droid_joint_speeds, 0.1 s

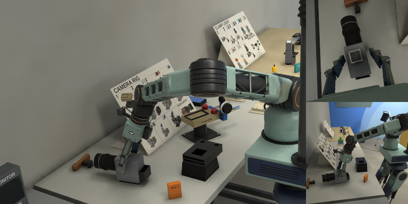R joints -79 65 -74 115 91 50 131, 529 207 78, 37 6 -93, 18 -98 0, 86. Torso joints 415. Base. Camera -401 1293 870, 55 -75 -38, -83 -55 -10

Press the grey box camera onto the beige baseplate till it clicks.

[0.00, 0.02, 0.00, -0.01, 0.01, 0.01, 0.00, 0.38, 0.001, 0.000, 0.000, 0.00]
